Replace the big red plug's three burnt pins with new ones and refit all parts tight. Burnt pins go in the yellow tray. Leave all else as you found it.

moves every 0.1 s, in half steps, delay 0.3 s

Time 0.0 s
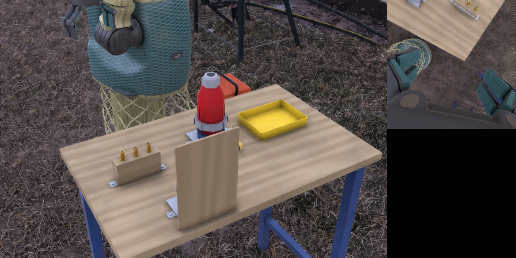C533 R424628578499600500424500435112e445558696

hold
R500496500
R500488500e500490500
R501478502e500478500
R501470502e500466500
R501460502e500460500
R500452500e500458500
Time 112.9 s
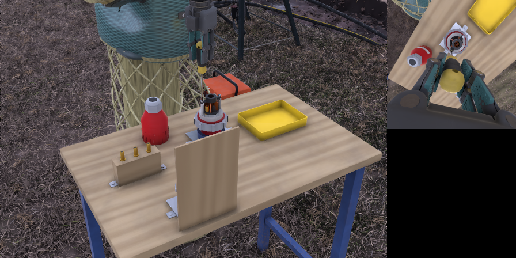C533 R503650582500600501588501452031e383585580

R500504500499398498500
R502504499499398498500e501522493
R502504499499410498500
R500504500499448498500
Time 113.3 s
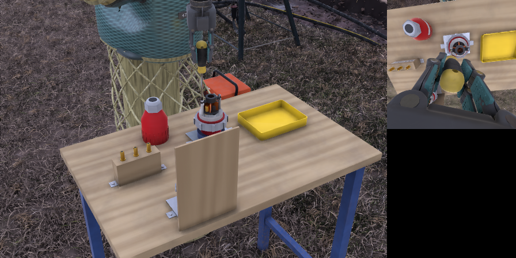C533 R503650582500600500598500518031e383589579

R500504500499482498500
hold
hold
R502494499
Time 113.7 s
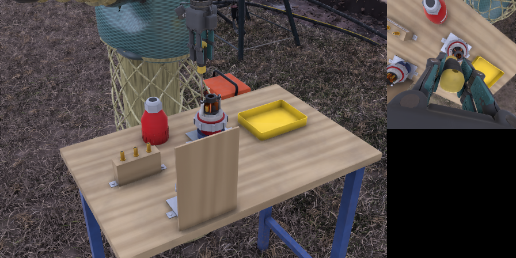C533 R503650582499600501571500570031e383591578

R500486500500508500500
R501484502500544500500e499492503
R501490502500582500500e500488504
R501496502500598500500e499482507
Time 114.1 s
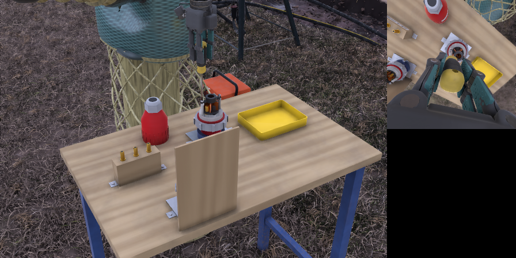C533 R503649582499600500570500571031e383591578

R501498502501602502500
R500498500501602502500e499480507
R502498499500602500500
R501500502500602500500e499482507
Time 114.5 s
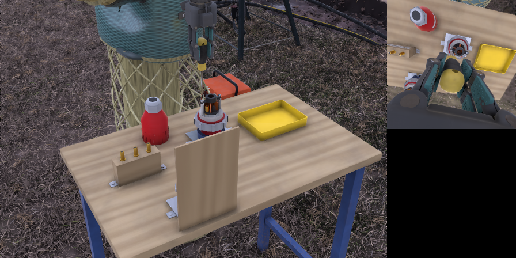C533 R503647582500600500596500528031e383588579

R501498502500602500500
R500500500500602500500e502478510
R500498500501604502500
R501498502503604501500e500476511
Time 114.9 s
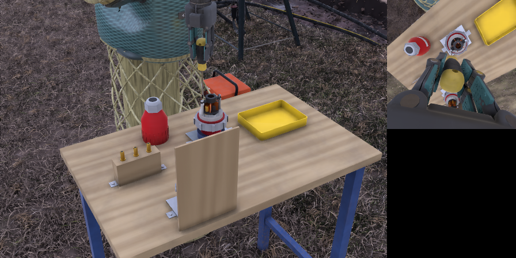C533 R503647582500600500583500444031e382583581

R501498502500602500500e500480509
R500500500500602500500
R500498500500602500500e499476512
R501498502501602502500
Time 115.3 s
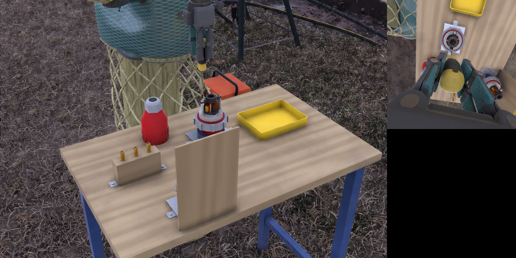C533 R503647582501600501520500402031e383578583

R501498502501602502500e506472513
R501498502500604500500
R499500503500604500500e504472514
R499498503500602500500
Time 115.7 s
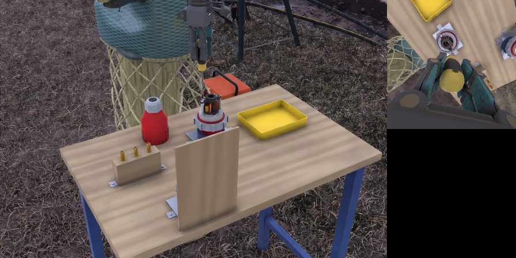C533 R503647582500600500446500416031e384572586

R501498502500602500500e507468516
R501498502501606502500
R501498502503608501500e511464519
R501498502500606500500
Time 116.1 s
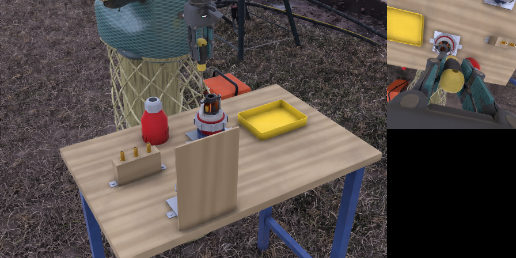C533 R503647582500600499405500469031e384566589

R500500500500600500500e512464521
R501498502500562500500
R501498502500522500500
hold
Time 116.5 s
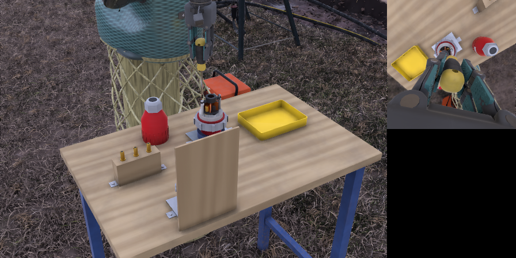C533 R503647582500600499417500555031e388556594

hold
R501504502
R501510502
R503514501
